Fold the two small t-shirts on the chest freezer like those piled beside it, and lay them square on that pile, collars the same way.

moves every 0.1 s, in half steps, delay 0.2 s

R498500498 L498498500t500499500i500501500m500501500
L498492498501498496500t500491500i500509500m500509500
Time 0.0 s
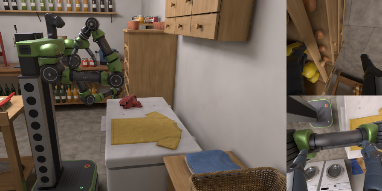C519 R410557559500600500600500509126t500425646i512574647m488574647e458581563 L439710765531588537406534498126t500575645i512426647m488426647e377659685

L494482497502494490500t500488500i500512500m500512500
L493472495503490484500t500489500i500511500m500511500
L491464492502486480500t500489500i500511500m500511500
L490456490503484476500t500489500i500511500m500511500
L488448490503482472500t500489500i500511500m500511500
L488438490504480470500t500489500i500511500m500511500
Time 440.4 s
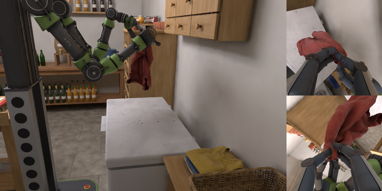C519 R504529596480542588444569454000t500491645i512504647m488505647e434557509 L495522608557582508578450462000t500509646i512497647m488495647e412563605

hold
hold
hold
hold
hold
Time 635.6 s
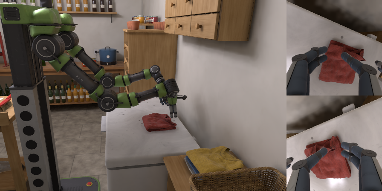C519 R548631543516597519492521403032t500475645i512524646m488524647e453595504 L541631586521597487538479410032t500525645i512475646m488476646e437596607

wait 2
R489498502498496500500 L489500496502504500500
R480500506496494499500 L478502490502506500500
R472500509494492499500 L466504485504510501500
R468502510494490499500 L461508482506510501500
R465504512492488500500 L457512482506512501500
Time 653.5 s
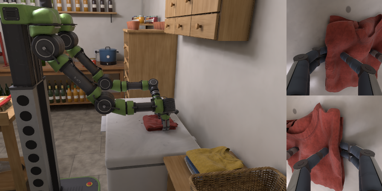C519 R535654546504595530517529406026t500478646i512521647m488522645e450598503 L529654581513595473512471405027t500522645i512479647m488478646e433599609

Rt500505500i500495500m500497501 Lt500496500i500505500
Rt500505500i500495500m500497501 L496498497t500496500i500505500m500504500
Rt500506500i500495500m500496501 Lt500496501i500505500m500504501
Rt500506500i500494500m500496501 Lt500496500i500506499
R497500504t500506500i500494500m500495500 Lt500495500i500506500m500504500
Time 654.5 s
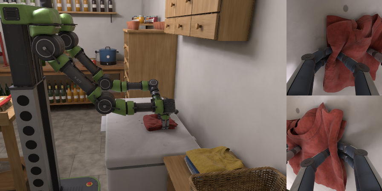C519 R535654547503595532518531406005t500489647i512511648m488512647e450598503 L529654580513595471512469406006t500513647i512491647m488488648e433599609

Rm500492499 Li500507499
Rm500492499 Li500507499m500508499
Rm500492499 Lm500508499
Rt500509497i500493498m500493497 Lt500486494i500510495m500510495
Rt500520491i500485493m500486492 Lt500475487i500518490m500518490
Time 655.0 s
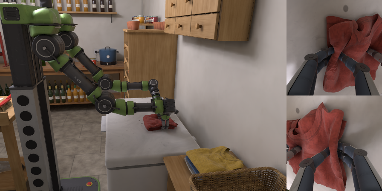C519 R535654547503595532518531406005t500487647i512511648m488508648e450598503 L529654580513595471512469406004t500515647i512495648m488493648e433599609

Rt500529484i500477489m500478488 Lt500467481i500524486m500523486
Rt500531481i500476487m500476486
Lt500470483
hold
hold
Ri500477488
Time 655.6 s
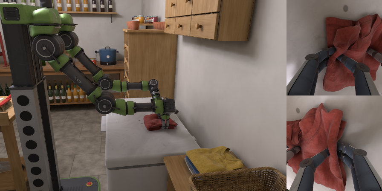C519 R535654547503595532518531406003t500488646i512508647m488507647e450598503 L529654580513595471512469406000t500512645i512497647m488496647e433599609

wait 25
L498498500500500502500t500473485i500520488m500520489
Lt500489493i500504495m500504495
Lt500511500i500481500m500482500
L498498500500500502500t500523501i500470500m500473500
L498498500499500504500t500527501i500470500m500471500
L500498502i500477500m500480500
L497502504499500504500t500508500i500483500m500486500
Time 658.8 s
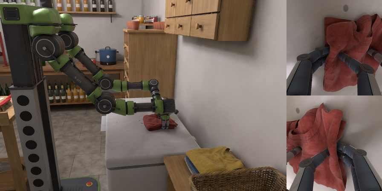C519 R535654547503595532518531406003t500488646i512508647m488507647e450598503 L529654580512595471512469406029t500525645i512479646m488478647e434599609

L497506507t500500501i500486500m500490500
L496506509501500504500
L496508509503500505500t500497500i500499501m500500501
L496508509507500505500t500494499i500505501m500506501
L494506509509498506500t500490497i500509500m500510499
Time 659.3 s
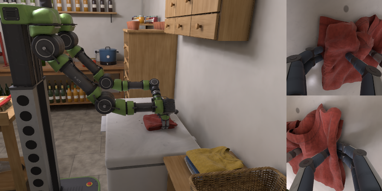C519 R535654547503595532518531406003t500488646i512508647m488507647e450598503 L529653580510595471513470406052t500535646i512466645m488466645e435597609

L495504507511498506500t500492498m500507499
Rt500530482 L495502505509500504500i500504501m500505500
L497500506509500504500t500499501
L497498507509500504500t500501501
L497498507507500503500
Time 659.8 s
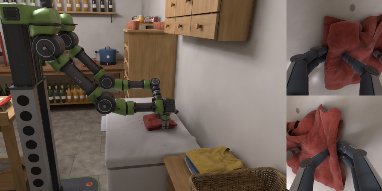C519 R535654547503595532518531406003t500488646i512508647m488507647e450598503 L529654582506597477514476404034t500526644i512476645m488475645e436597608

L496498509507500503500
L497498507506500501500
L497498507506500501500t500500501
L497498507m500500501
L497498506504500501500t500508501i500490501m500490501
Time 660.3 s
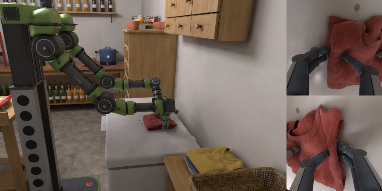C519 R535654547503595532518531406003t500488646i512508647m488507647e450598503 L528654584504598483515482403035t500528645i512476646m488476646e437596608

Lt500509501
Lt500509500m500492500
L498500500
L498500500498500500500t500503499
L498502500496500499500t500499500
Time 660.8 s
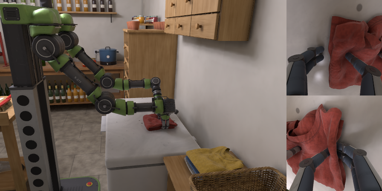C519 R535654547503595532518531406003t500488646i512508647m488507647e450598503 L528654585504599484515484402053t500537646i512467647m488467647e437596608

L498502500494500499500t500497500
hold
hold
hold
Li500499500
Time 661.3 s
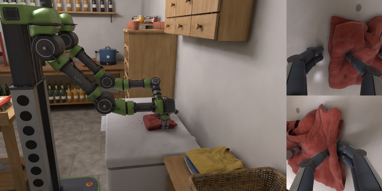C519 R535654547503595532518531406003t500488646i512508647m488507647e450598503 L528654585504598482515482403052t500536646i512466647m488466646e437596608

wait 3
L499502494494500499500t500497500i500503500m500503501
L500502488488500498500t500495500i500505500m500505500
L499502485486500497500t500495500
L498504487486500497500t500495500i500505500m500505500
L498504489486500497500t500495500i500505500m500504500
L498504491486500497500t500495500i500505500m500504501
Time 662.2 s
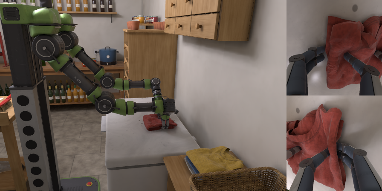C519 R535654547503595532518531406003t500488646i512508647m488507647e450598503 L529654583505597476515476404043t500530646i512471647m488470646e437596609

L498506491484500497500t500495500i500505500m500504501
L498506491484500497500t500495500i500505500m500504501
L498506491480500496500t500495500i500505500m500504501
L498506491478500498500t500495500i500504500m500504501
L500506492478500498500t500495500i500504501m500504501
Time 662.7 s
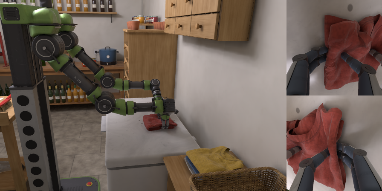C519 R535654547503595532518531406003t500488646i512508647m488507647e450598503 L529654581507594468514467407029t500524646i512477646m488477646e437596610

L499504494480500498500t500495500i500504501m500504501
L497504493486500497500t500495500i500504501m500504501
L497504495t500494499i500504500m500504500
Lt500494500i500505500m500505500
Lt500495500i500505500m500505500
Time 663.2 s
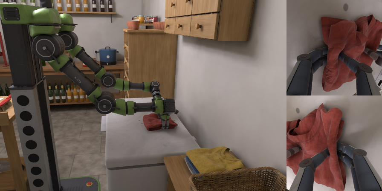C519 R535654547503595532518531406003t500488646i512508647m488507647e450598503 L529655580508590456513456411015t500517646i512484647m488485646e438595612

Lt500495500i500505500
Lt500493499i500506500m500505500
Lt500498499i500506500m500506500
Li500507499
Li500508499m500502499
Li500508499
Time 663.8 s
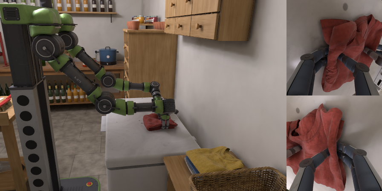C519 R535654547503595532518531406003t500488646i512508647m488507647e450598503 L529655580509589456513455412008t500514647i512489648m488489648e437595612

Li500508499
Lt500492497i500507497m500505498
Lt500481492i500514493m500514495
Lt500472485i500521488m500521490
Lt500470483i500524486m500523488
hold
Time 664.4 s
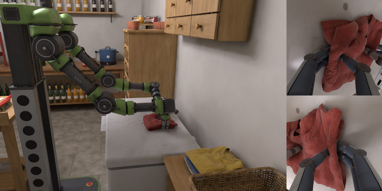C519 R535654547503595532518531406003t500488646i512508647m488507647e450598503 L529655580509589456513455412004t500514646i512494647m488492646e437595612

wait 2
R498494500 L498496500502500500500
R498488500 L498492500504500499500
R498480500 L496488499508500500500
R496476497498500502500 L496486499511500498500
R496474497 L496482499511500498500
R496472499498500502500 L496480499511500498500
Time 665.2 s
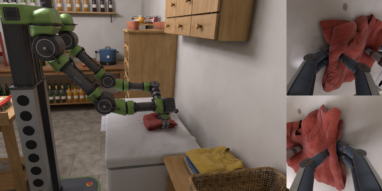C519 R535652547503595531518530406003t500488646i512508647m488507647e450598503 L529654580509591459513458410004t500514646i512493647m488492646e436597611

R498468500498502502500 L498478502513500498500
R498466500 L498474502515498499500
R498464500498500500500 L498470500515498497500
R498464502496500499500 L496468499515500497500
R498462502 L496466497513500498500
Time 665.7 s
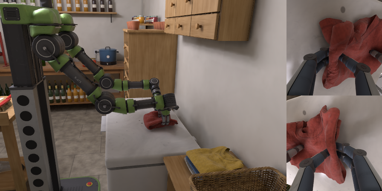C519 R535646547502595530517529406003t500488646i512508647m488507647e450598503 L529650580510594467513466407004t500514645i512493648m488492646e434598609

R498460502494500499500 L496464499511500498500
R498460500494500497500 L498460500508500500500
R498458500494500497500 L498454500506500499500
R498460500 L498450500506500499500
R496460499496502499500 L498450500506500499500
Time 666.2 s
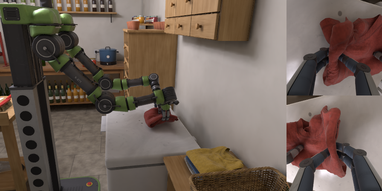C519 R535639547504596527517526405003t500488646i512508647m488507647e450598504 L529643580511596474513473405004t500514645i512493648m488492646e434599608

R496460499496502499500 L498450500506500499500
R498460502496500497500 L498450500506500499500
R498460502496500497500 L496452499
R498460502 L498454500504500499500
R498462500 L498456500
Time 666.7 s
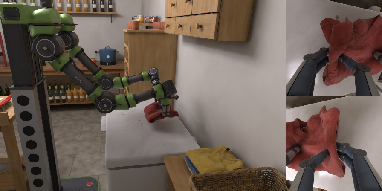C519 R535631547505597524517523404003t500488646i512508647m488507647e451598505 L529632580512597479513477404004t500513645i512493648m488492646e435598607

R498464500 L498458500
R498468500498500498500 L496460499
R496470499 L496464499502500498500
R496472501 L498468500
R498472502 L498470502
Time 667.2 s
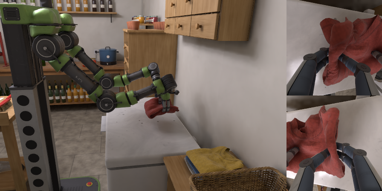C519 R535624547506597523517521404003t500488646i512508647m488507647e452597505 L529624580512597480513479403004t500513645i512493648m488492646e436597607

R498476500 L498472502
R498478500 L498476502
L498482500
hold
hold
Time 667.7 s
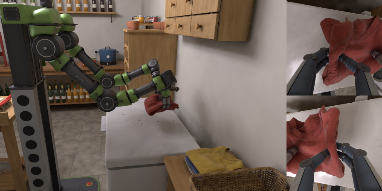C519 R535619547506597522517521404003t500488646i512508647m488507647e452596505 L529620580513597481513479403004t500513645i512493648m488492646e437596606

hold
hold
B500498500
B500493500
B501485501
B501476501
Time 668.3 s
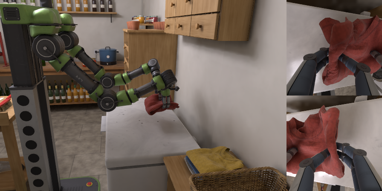C519 R535619547506597522517521404003t500488646i512508647m488507647e453596505 L529619579513597481513479403004t500513645i512493648m488492646e437596606

B501468501
B501461502
B502455502
B502450502
B502445502
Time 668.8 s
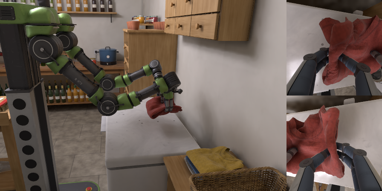C519 R538619532506597522518521404003t500488646i512508647m488507647e455596492 L532619564513597481514479403004t500513645i512493648m488492646e440596593

B502440503
B502436503
B502433503
B503432503
B503431503
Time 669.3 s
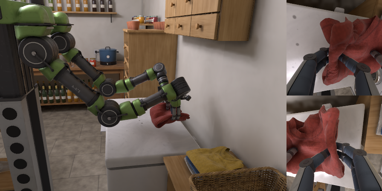C519 R544619499506597522519521404003t500488646i512508647m488507647e463596456 L538619531513597481515479403004t500513645i512493648m488492646e446596556

B503432503
B502433503
B502436503
R496496501 L495496503500500498500 B502438503
L495498503 B502442503
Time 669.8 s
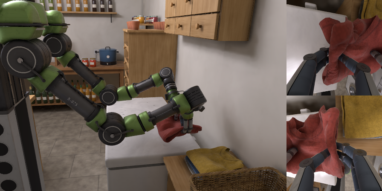C519 R551619467506597523520521404003t500488646i512508647m488507647e469596427 L545619500513597481516479403004t500513645i512493648m488492646e451596528

B502447502
B502453502
L497498504 B502460502
B501467502
R497496506498500498500 B501474501
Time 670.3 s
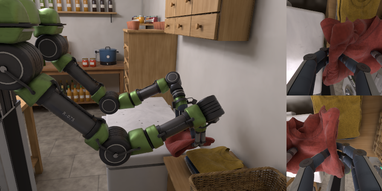C519 R558619438505597523521521405003t500488646i512508647m488507647e477596394 L551619471514597482517480404004t500513645i512493648m488492646e458596495

B501481501
B500489500
hold
hold
R495498503
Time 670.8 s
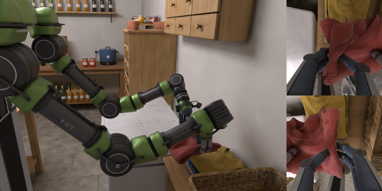C519 R559619430506597522521521405003t500488646i512508647m488507647e479596386 L552619462514597482517480404004t500513645i512493648m488492646e459596486

hold
hold
hold
hold
hold
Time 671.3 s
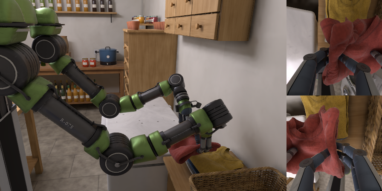C519 R559619431506597522521520404003t500488646i512508647m488507647e478596386 L552619463514597482517479404004t500513645i512493648m488492646e459596486

hold
hold
R504498501 L502498500
R508498502500500498500 L508498502500500498500
R514498501 L516498501
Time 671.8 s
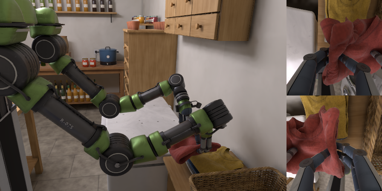C519 R559619431506597522521520404003t500488646i512508647m488507647e479596386 L552619463514597482517479404004t500513645i512493648m488492646e459596486

R518500501 L520500504
R522500502500500498500 L522498504500500498500
R524500505501500496500 L522500504501500496500
R526498505 L526498505
R528498503501500496500 L528498503503500496500
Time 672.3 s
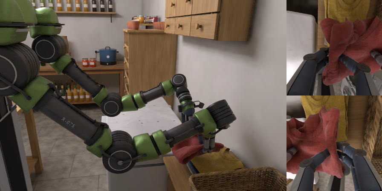C519 R563619431507597522522520405003t500488646i512508647m488507647e481594386 L556619464515597482517479404004t500513645i512493648m488492646e461594486

R530498504499500496500 L530498504503500496500
R532498504 L530498504
R532500504501500496500 L531500506501500496500
R531500506501500496500 L531500506501500494500
R532500504501500494500 L533498506
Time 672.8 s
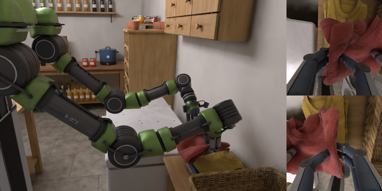C519 R570619432510597522522520404003t500488646i512508647m488507647e484590387 L563619464517597483516480403004t500513645i512493648m488492646e465590487

R534498504 L532500504501498496500
R534498504501500496500 L534498504501498496500
R532498504501500496500 L532500504501500496500
R532498504501500496500 L532498504503500494500
R530498504499500496500 L529498506
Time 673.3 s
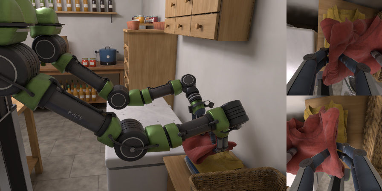C519 R578620433512597523523520405003t500488646i512508647m488507647e490583388 L571620466520597484516480403004t500513645i512493648m488492646e471583487

R528498505499500496500 L528498505
R526498505 L526498505501500496500
R522500504501500496500 L524498505
R522498502 L520498504501500496500
R518498501501500496500 L518498503
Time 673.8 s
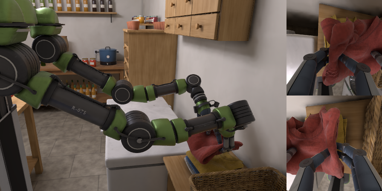C519 R584620434515596522523519405003t500488646i512508647m488507647e495576389 L577620467522596485516481403004t500513645i512493648m488492646e475577487

R516496503 L514498503
R508498502 L510496502500500498500
hold
hold
hold
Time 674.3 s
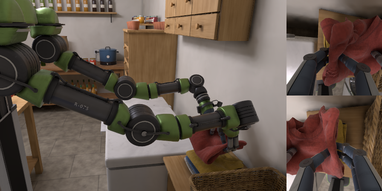C519 R588620435516596523524519405003t500488646i512508647m488507647e497572389 L581620467523596485516481403004t500513645i512493648m488492646e478573488

hold
hold
hold
R494498499
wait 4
R496508501e506500501 L494508501e504504501
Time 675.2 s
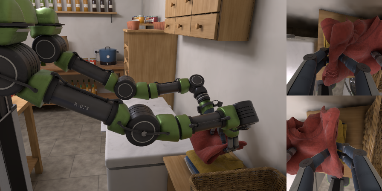C519 R588620435516596523524519405003t500488646i512508647m488507647e497572389 L581620467524596485516481403004t500513645i512493648m488492646e478573488

R496524501e506518501 L494524501e504522501
R496544499e506536501 L496544501e504538501
R496556499e506546501 L496556499e504546501
R496558499e504548501 L498558500e504548501
R496548499e504544501 L496548499e504546501
R496530499e506528501 L496530499e504530501
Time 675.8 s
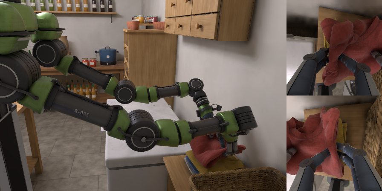C519 R588626435516596523524519405003t500488646i512508647m488507647e497578389 L581626467524596485516481403004t500513645i512493648m488492646e478579488

hold
hold
hold
hold
hold
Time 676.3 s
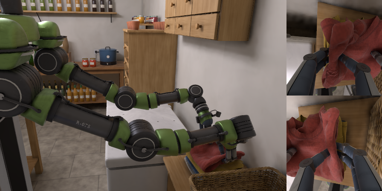C519 R588633435516596523524519405003t500488646i512508647m488507647e497585389 L581633467524596485516481403004t500513645i512493648m488492646e478586487

hold
R498500500 L498500502
R498504500 L498502502
R500506502500500498500 L500506502500500498500
R500508502 L502508502
R502510502 L504510501
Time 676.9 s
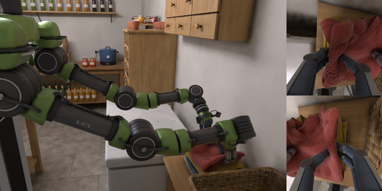C519 R588634435516596523524519405003t500488646i512508647m488507647e497585389 L581633467524596485516481403004t500513645i512493648m488492646e478586488

R502512500500500498500 L504512501500500498500
R504512501 L504512501500500498500
R504512501 L502514502
R504512501500500498500 L504512503503500496500
R502512500498500498500 L502512502
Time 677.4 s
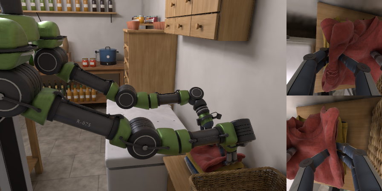C519 R589636435517596523524519405003t500488646i512508647m488507647e498583389 L582636467525596486515481403004t500513645i512493648m488492646e479584488

R502510500 L502510500
R502508502498502498500 L502510500
R500508502498502498500 L502508500
R500506502 L500506502502500498500
R498504500 L498504502
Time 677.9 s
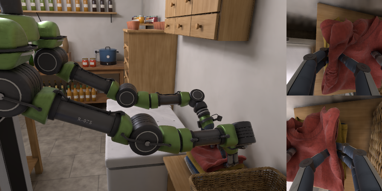C519 R591639435518596522524518404003t500488646i512508647m488507647e499580390 L584639468526596487515482403004t500513645i512493648m488492646e480582488

hold
hold
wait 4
R492496498
hold
hold
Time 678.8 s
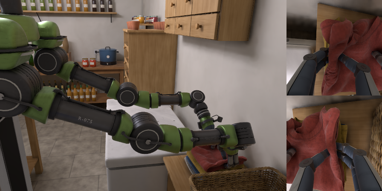C519 R591640435519596522523517404003t500488646i512508647m488507647e500579390 L584640468526596488515483403004t500513645i512493648m488492646e480581487

hold
hold
R494498501498500500500t500529483i500478489m500477487 L494496499502498500500t500473485i500523487m500521489
R494498499496500499500t500519490i500488493m500487492 Lt500482491i500513492m500512494
Rt500502497i500502498m500502497 L494498501504498501500t500497498i500498498m500498499
R494496499494502497500t500492500i500510500m500511499 L494498501506498501500t500506500i500489499m500490500
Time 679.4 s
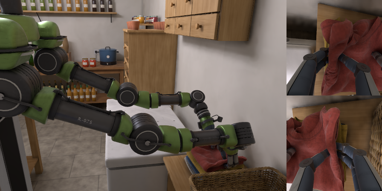C519 R591640435519596521523516404003t500488646i512508647m488508647e499580390 L584640468526596488516484403004t500513645i512492648m488492646e480581487

R494496499494502499500t500491500i500511500m500512500 L494498501508498502500t500508501i500489499m500489500
R494496499492502498500t500491501i500510501m500511501 L494496501508498502500t500508501i500489500m500490500
Rt500496500i500504500m500505500 Lt500504500i500495500m500496500
R494496499494502499500t500499500m500501500 L494496501506500501500t500501500i500499500
R494496497494502499500t500501500 L494496501506500501500t500498500
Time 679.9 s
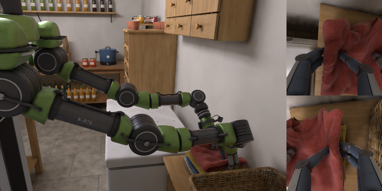C519 R591640435520597517522512403024t500479645i512520647m488520647e499581391 L584640468525596493518488402025t500521646i512479647m488480646e480582486

R495496495493502497500t500505498i500496499m500496499 L493496503506498501500t500493498i500505499m500504499
R495494495493502497500t500510497i500492498m500492498 L493494505508498502500t500488496i500509498m500508498
R493494493490502498500t500512496i500491497m500491497 L493494505508498502500t500487495i500510497m500510497
R495492493490502498500t500508497i500494498 L493494507510498502500t500493498i500506498m500506498
R496492491488502498500t500504499i500498500m500498500 L492494509512496502500t500498500i500502500m500502500
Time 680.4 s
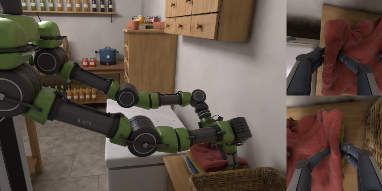C519 R591640434521597512521508403014t500485644i512515645m488515645e498583392 L584639469524597497518492402012t500514643i512485645m488484645e480582485

R498492489488502498500t500501500i500501501m500501501 L492494511512496502500t500500501i500499501m500499501
R496494489486502497500t500499501i500502502m500503502 L492492511514496503500t500500501i500498501
R496494487486504497500i500502501 L491494513514498503500t500499500i500498501m500498501
R496494487486504497500t500501500i500502501m500502501 L491494513514496503500t500499500
R498494487488504498500t500502500m500502501 L493494513512496502500i500498501
